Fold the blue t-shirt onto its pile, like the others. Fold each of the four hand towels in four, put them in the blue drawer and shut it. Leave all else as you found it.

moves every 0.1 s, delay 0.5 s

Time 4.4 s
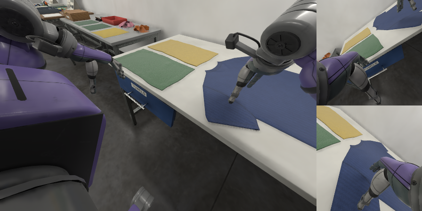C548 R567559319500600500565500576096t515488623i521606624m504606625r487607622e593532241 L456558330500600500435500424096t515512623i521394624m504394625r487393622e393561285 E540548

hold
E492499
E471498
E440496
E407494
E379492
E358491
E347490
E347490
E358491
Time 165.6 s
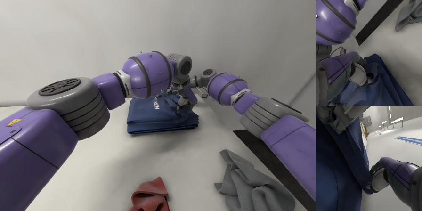C535 R520575393464575556407468484008t517539623i521563626m503561624r487557622e572546301 L527576348470594515406473480005t515460622i520440625m504440624r487443622e462530291 E491534

R495501500 L496500499 B500495500
R493501499 L494501499 B500493500
R492501499 L492501499 B500491500
R490500499 L489500499 B500489500
R487500499 L488499498 B500488500
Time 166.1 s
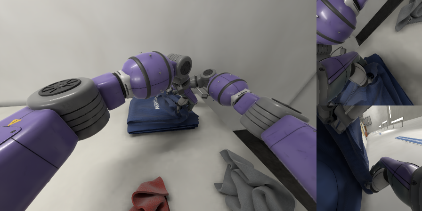C535 R520575393465575556407468484008t517539623i521563626m503561624r487557622e572546301 L527576348470594516406473480005t515460622i520440625m504440624r487443622e462530291 E491534

R487500498e498498502 L487500498 B500487500
R485501498e498498502 L485500498 B500485499
R484500498 L484500498 B500484499
R485501498 L485500498 B500484500
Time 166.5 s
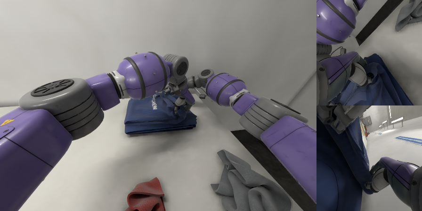C535 R516575393465575556407468484008t517539623i521563626m503561624r487557622e571547301 L523576347470594516406473480005t515460622i520440625m504440624r487443622e458530291 E491534

R485500498 L485500498 B500484500
R483501498 L484500498 B500484500
R485501498 L485500498 B500485500
R486500498 L486500498e486497498 B500486500
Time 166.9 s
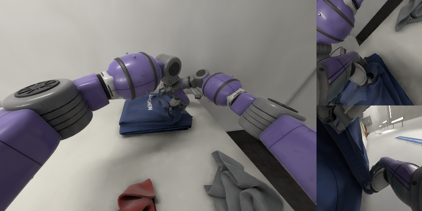C535 R510576392465575556407468484008t517539623i521563626m503561624r487557622e570547302 L517576346470594516406473480005t515460622i520440625m504440624r487443622e451531291 E491534

R487500499 L487500498 B499487500
R488500499 L488500498 B499488500
R491501499500500500500 L491500498 B500490500
R493501499 L493500499 B500492500
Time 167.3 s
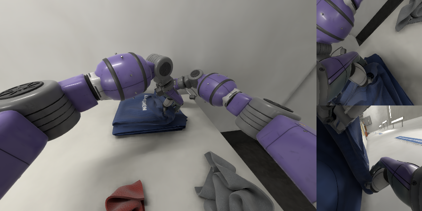C535 R503576391465575556407468484008t517539623i521563626m503561624r487557622e568547302 L510576346470594516406473480005t515460622i520440625m504440624r487443622e444531291 E491534

R494501500 L494500500 B500494500
R496500499 L496500499 B500496500
hold
hold
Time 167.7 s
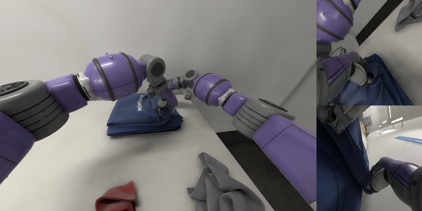C535 R498575390464575556407468484008t517539623i521563626m503561624r487557622e566547303 L505576345470594516406473480005t515460622i520440625m504440624r487443622e439531290 E491534

hold
hold
L500500500
hold
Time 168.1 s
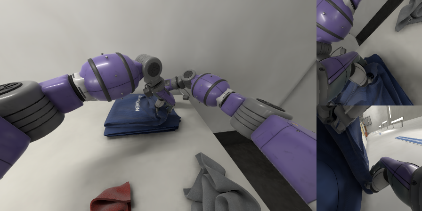C535 R497576390464575556407468484008t517539623i521563626m503561624r487557622e565547303 L503576345470594516406473480005t515460622i520440625m504440624r487443622e437531290 E491534

hold
R501501499500499501500 L503501499499500501500
R502503499499499502500 L506503499498499502500
R503504499499499502500 L508504499498499503500
R503504498499498502500 L508503499498499503500
R503504498499498502500 L508503498498500502500
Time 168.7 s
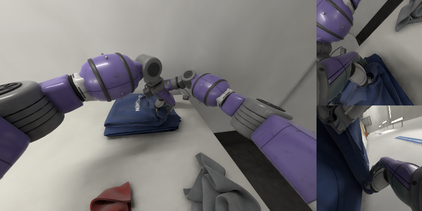C535 R497576390464575556407468484008t517539623i521563626m503561624r487557622e566547303 L503576345470594516406473480005t515460622i520440625m504440624r487443622e437531290 E491534

R503505498499498502500 L508503498498500502500
R503505498499499502500 L508504499497500502500
R503505498499499502500 L508504499498499503500
R503505498499498502500 L508504498498499503500
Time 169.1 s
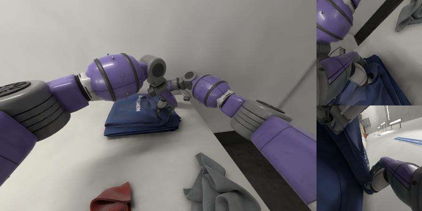C535 R498577389461574554408465482008t517539623i520563626m503561624r487557622e566549302 L506577344466593512407469480005t515460623i520440625m504440624r487443622e442531291 E491534

R502505498 L508503498498499502500
R501504499500499501500 L505503499i500511496
hold
R500504500
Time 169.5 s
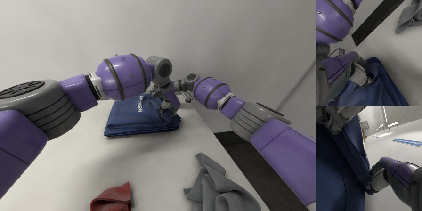C535 R499578388457574553410461481008t517538623i520563626m503561624r488557622e566550302 L509579343463592509408465481005t514460623i520440625m504440625r487443622e447531291 E491534

hold
hold
R501502500499500498500 L502500500
R502501500 L503499500500501498500t503484494
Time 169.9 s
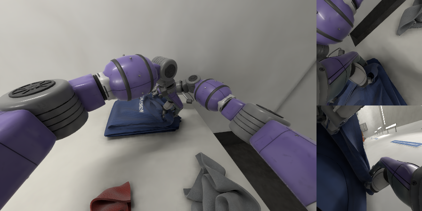C535 R499578388455572552411459479008t517538623i520563626m503561624r488557622e566551302 L510579343461592507409463481005t514461623i521441625m504440625r487442622e450531292 E491534

R502500500500501498500t500512496i500488497m501496499r500501500 L504499500t502489497i500508498m500503499r501501500
R503500501500501498500t499500499i501495498m501500500r500505500 L503499500500501498500t501500500i500501500m500499500r500497500
R503500501t498492501i501500500m500503501r500507500 L504498500501500498500t501508501i500496500m500496500r500494500
R503499501500501498500 L503498500501500497500t501507501i500497500m500498500r500495499
R503498500t498490501i500504500m500507501r500507500 L503498500t501511501i500492500m500493500r500492499
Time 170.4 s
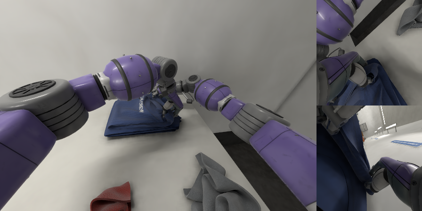C535 R500578388455573551411460480008t517539623i520563626m503561624r488557622e566551302 L511579343462592507409464481005t514461623i521441625m504440625r487442622e450531292 E491534

R503497500t499494500i500501499m500504500r500503500 L502498501500500498500i500496500m500498500r500497500
R502498500500501499500t499490500i500506499m500507500r500507500 L502497501500500498500t501512500i500493500m500493500r500493500
R502498501500501498500t500499500i500503499m500501500r500502500 L501497501500501498500t500503500i500498500m500498500r500498500
R502497501t500496500i500509500m500506500r500507500 L502497500501501498500t500505500i500494500m500493500r500493500
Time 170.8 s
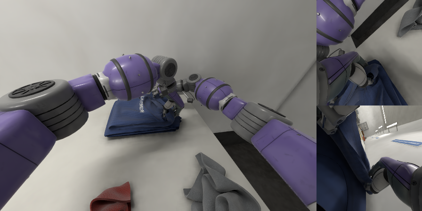C535 R501578388457574552410462481018t516531624i521564626m504563625r488563622e567550302 L512578343465593508408466481015t514468624i521438625m504437625r487437622e450531291 E491534

R502497500t501499500i500506500m500503500r500503500 L502498500501500498500t499500500i500497500m500497500r500497500
R502498500500501499500t501494500i500507500m500508500r500508500 L502498500500500498500t500505500i500493500m500492500r500493500
R502497500500501498500t500498500i500500501m500502500r500502500 L502497501500500497500t500501500i500498500m500498500r500498500
R501492499500502497500t500494500i500503501m500505500r500506500 L501493500501501495500t500506500i500494500m500494500r500494500
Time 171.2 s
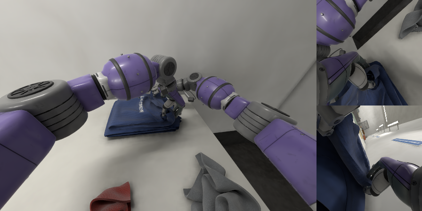C535 R502577388460575552409463482032t514522624i521569625m504569625r487569622e569549302 L513577343467594508407469482032t515478624i521431625m504431625r487431621e449531291 E491534

R500488498499502497500t500498500i500501500m500502500r500502500 L499489500502501494500t500502500i500498500m500499500r500498500
R498486498499502497500t500495500i500504500m500505500r500505500 L498487499502501493500t500506500i500495500m500495500r500495500
R498485498500503496500t500499500i500501500m500501500r500501500 L498487499502501493500t500502500i500499500m500498500r500498500
R499485497500503496500t500495500i500504500m500504500r500504500 L497486500502501493500t500505500i500495500m500495500r500495500
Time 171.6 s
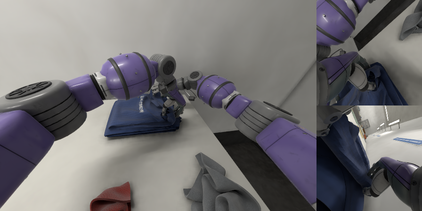C535 R503576388461576553408465483042t515519624i521576625m504575625r487576622e569548302 L514576343470595509406472482040t515481624i521425625m504425625r487425622e449531291 E491534

R499485497500502496500t500498500i500502500m500502500r500502500 L498486500502501493500t500502500i500498500m500498500r500498500e486497497
R498486498500502496500t500495500i500505500m500505500r500505500e504484499 L498486500502501492500t501504500i500495500m500496500r500496500
R498485498500503496500t500498500i500502500m500502500r500502500 L498487500502501493500i500498500m500498500r500498500
R499485498500503496500t500496500i500504500m500504500r500504500 L498487499502502493500t500504500i500496500m500496500r500496500
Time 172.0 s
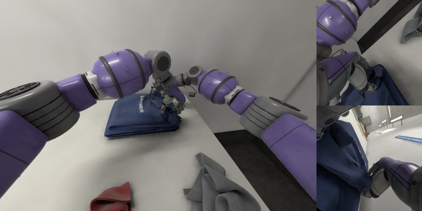C535 R503570387467578554406470486048t515515624i521579626m504579625r487579622e572544302 L514571343480597513403482483049t515485624i521421625m504421625r487421622e443531291 E491534

R500487498499502497500t500497500 L498487499501501493500t500503500
R500491498500501498500 L498492500
hold
R500500500 L501500500
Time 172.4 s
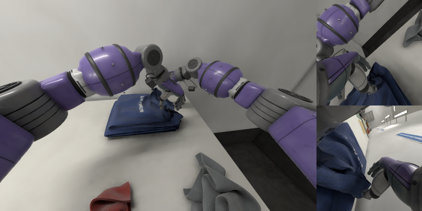C535 R502564386474580555404476490056t515511625i521583626m504583625r487583622e574538302 L514565343491598516402493484056t515489624i521417625m504417625r487417622e438531290 E491534

hold
hold
hold
hold
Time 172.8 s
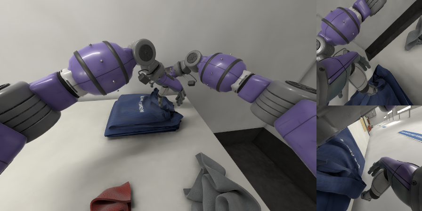C535 R502560385478580555403479492061t515509625i521585626m504585625r487585622e574535302 L513561343497599517401500485061t515491624i521415625m504415625r487414622e435531289 E491534

R499500500
hold
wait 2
R497498498497504496500 L486502503499495499500
R494495496494508492500 L471503505498489498500
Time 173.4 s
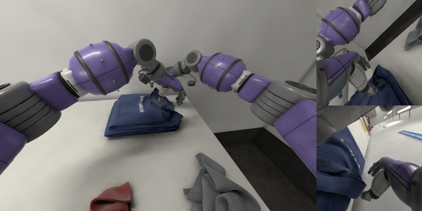C535 R502560385478580555403479492061t515509625i521585626m504585625r487586622e574535302 L513561343497599517401500485061t515491624i521415625m504415625r487414621e435531289 E491534

R491493495493509491500 L463503506497487498500
R492494495493509491500 L464502506496487498500
R494495496494510491500 L466503506496486498500e477499491
R493494495494510491500 L464503506496486498500
R493494495493509491500 L464503506496487499500
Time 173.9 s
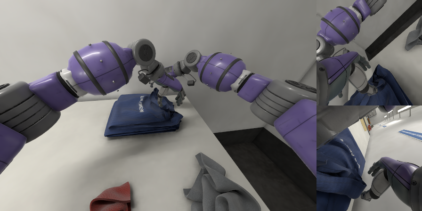C535 R501560385483583553402482496061t515509625i521585626m504585625r487586622e572531302 L509562344497599516402500480061t515491624i521415625m504415625r487414621e430532288 E491534

R493495496493509491500 L465503506496486499500
R493495496493509491500 L465503506497486498500
R492494496494510491500 L465503506497487498500
R492495495494510491500 L465503506496487499500
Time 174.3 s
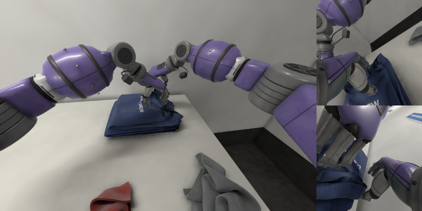C535 R499558383502589546401496512061t515509625i521585626m504585625r487586622e566523303 L494563346497599510408502460061t515491624i521415625m504415625r487414621e420533284 E491534

R493496496494509491500 L466504506496487499500e486498491
R493500497 L477508503498492499500e489499493
R492504498499502498500 L489513501
R492507499 L496516500
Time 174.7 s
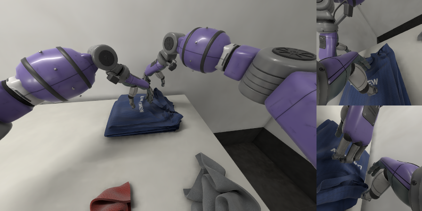C535 R497556380519592535404510525061t515509625i521585626m504585625r487586622e556517303 L479564349499600504418502443061t515491624i521415625m504415625r487414621e412534279 E491534

R491508499 L496517499
R490508498 L495517499
R491507498 L496517499
R492507499e494500500 L496517500
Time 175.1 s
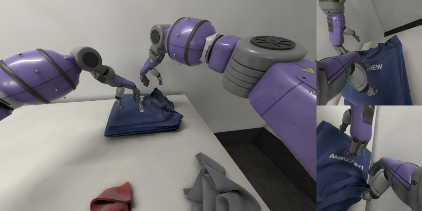C535 R494554378531591527408521533061t515509625i521585626m504585625r487586622e547515303 L468567350500600500427500431061t515491624i521415625m504415625r487414621e407535276 E491534

R492507499 L496515500
L497509500
R498502500
hold
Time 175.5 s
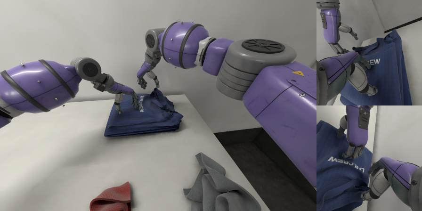C535 R490558378531591526408522534061t515509625i521585626m504585625r487586622e544516303 L466574350500600500427500431061t515491624i521415625m504415625r487414621e406539275 E491534

hold
L499505500t500501500
L499508500i499501500
hold
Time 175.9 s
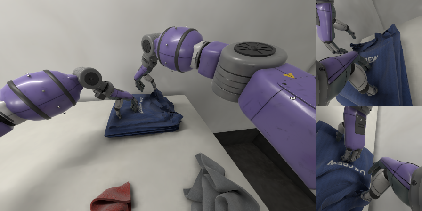C535 R487560378531591527408522534061t515509625i521585626m504585625r487586622e542517304 L464580350500600500427500431062t515491624i521414625m504415625r487414621e405541274 E491534

Lm500500501
hold
L499506500
Rt500497500i500503500m500503500r500503500
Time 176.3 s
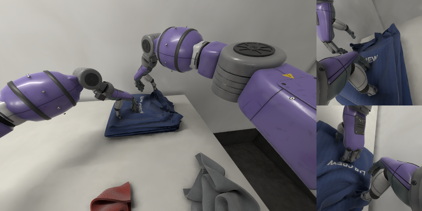C535 R487560378531591527408522534061t515509625i521585626m504585625r487586622e542517304 L464580350500600501427501432062t515491624i521414625m504415625r487414621e405541274 E491534

R501501500499500498500 L499503500t499501500
R501501500499500496500 L499501500
R501501500499500495500t500496500i500504500m500504500r500504500 L499501500
R501500499499500495500i500503500
R501500500499501495500t500495500i500505500m500505500r500505500
R501501500499501495500i500503500m500503500 Li500501501
R501501500499500495500t500495500i500505500m500505500r500505500 Lt500502500m499500500
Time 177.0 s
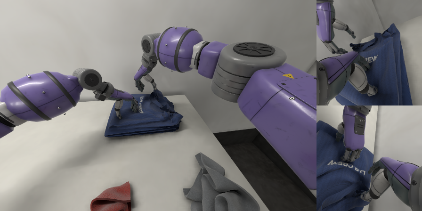C535 R488561378533591526409524534066t515506625i521588626m504588625r487588622e541517303 L464580350500600501427501432062t515491624i521414625m504415626r487414621e405541274 E491534

R502501500499500495500m500503500r500503500 Lm499500499
R501501500500500495500t500494500i500505500m500505500r500505500
R501501499500500495500t500497500
R501501500499501495500t500495500i500505500m500506500r500506500 Li501501499
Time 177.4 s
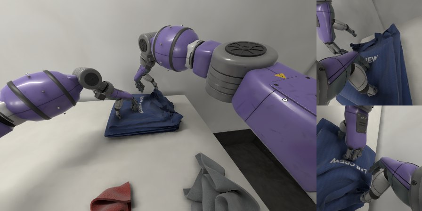C535 R489561377540589524411531534075t515502625i521592626m504592625r487593622e536517303 L464580350500600500427500431062t515491624i521415625m504415626r487414621e405541274 E491534

R502501500499501495500m500504500r500503500 Lt500499500i500498499m501500500r500501500
R501502500499500495500t501495499i500505499m500506500r500505499 Lt500494500i500500499m501502501r500504500
R501502500499500496500 Lt500493500i500501500m500503500r500505500
R501507499499500497500 Lt500495500
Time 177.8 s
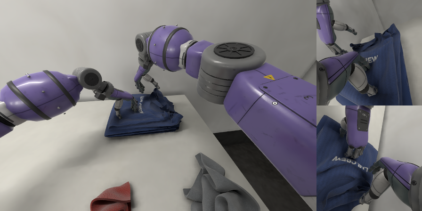C535 R489561377546586524413537533086t515496625i521598626m504597626r487598622e532517302 L464580350500600500427500432062t515492624i521415626m503415625r487414621e405541274 E491534

R501511500 Lr500503500
R502513501 Lm500502500r500502500
R501514500 Lt500499500
R500514500 Lr500501500
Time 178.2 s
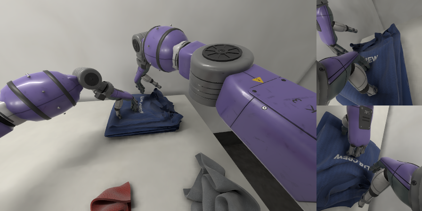C535 R490561377551583522416543534095t515492624i521602625m504602626r487602622e527518301 L464580350500600500427500431061t515490624i521414625m504415625r487415622e405541274 E491534

R501513501 Lr500501500
R506508502e511506503
R511503502
R514501502
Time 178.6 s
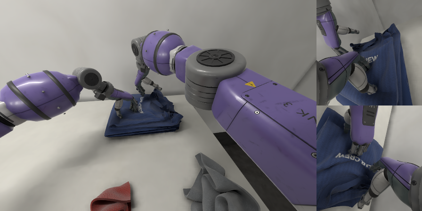C535 R491566377553582521417545533096t515490624i521604625m504605626r487604621e527520301 L464580350500600500427500431057t515487624i521414625m504417625r487420622e405541274 E491534

R514500503 Lt499500500
R514501503
R514501503
R514501503
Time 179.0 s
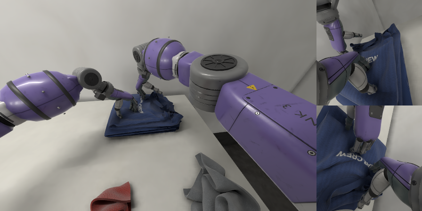C535 R493570377553582522417545533096t515490624i521604625m504605626r487604621e532522303 L464579350500600500427500431057t515487624i521414625m504417625r487421622e405541274 E491534

R514501503
R514501503
R514501502
R514500503
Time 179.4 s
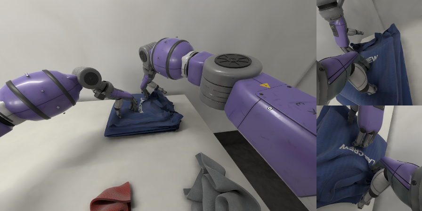C535 R499570378553582522417545533096t515490624i521605625m504605626r487604621e538522304 L464579350500600500427500431057t515488624i521414625m504417625r487421622e405541274 E491534

R513500503
R514501503
R514501502
R514501503
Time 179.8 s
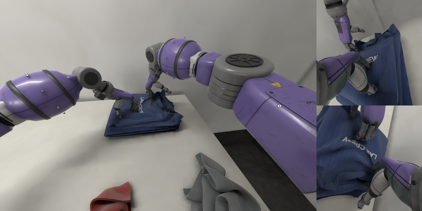C535 R505570379553582522417545533096t515490624i521604625m504605626r487604621e543522305 L464579350500600500427500431057t515488624i521414625m504418625r487421622e405541274 E491534

R513501503
R514501503
R514501502
R514501502
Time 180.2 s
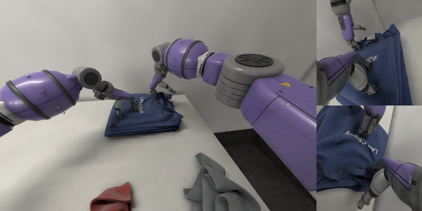C535 R511570380553582521417545533096t515490624i521604625m504605626r487604621e548522305 L464579350500600500427500431057t515488624i521414625m504418625r487421622e405541274 E491534

R514501503
R513501503
R513501503e508497498
R513501502
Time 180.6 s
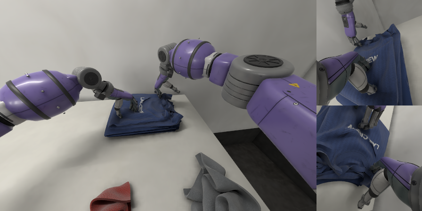C535 R517570381553582521417545533096t515490624i521605625m504605626r487604621e552523305 L464579350500600500427500431057t515488624i521414625m504418625r487421622e405541274 E491534

R514500503
R514502503
R513501503
R513501502
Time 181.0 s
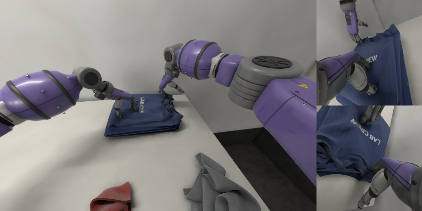C535 R523571382553582521417545533096t515490624i521605625m504605626r487604621e556523305 L464579350500600500427500431057t515488624i521414625m504418625r487421622e405541274 E491534

R514501502
R513501503
R513499502
R509489498
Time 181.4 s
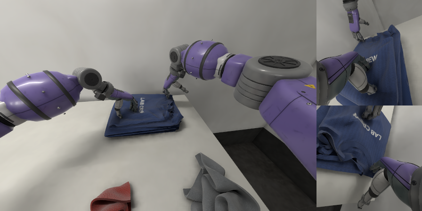C535 R528572383553582521417545533096t515490624i521605625m504605626r487604621e559523304 L464580350500600500427500431057t515488624i521414625m504418625r487421622e405541274 E491534

R505479494
R503473492
R503473492
R503474492
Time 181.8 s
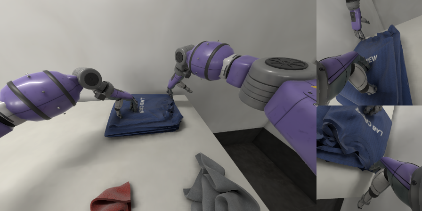C535 R534572384553582521417545533096t515490624i521605625m504605626r487604621e563524304 L464580350500600500427500431057t515488624i521414625m504418625r487421622e405541274 E491534

R503476493e504484495
R502484495e504489495
hold
hold
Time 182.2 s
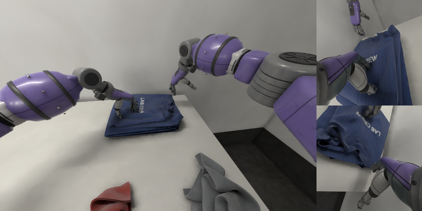C535 R536565382553582522417545533096t515490624i521605625m504605626r487604621e566520303 L464580350500600500427500431057t515488624i521414625m504418625r487421622e405541274 E491534

hold
hold
hold
R491500489497498499500
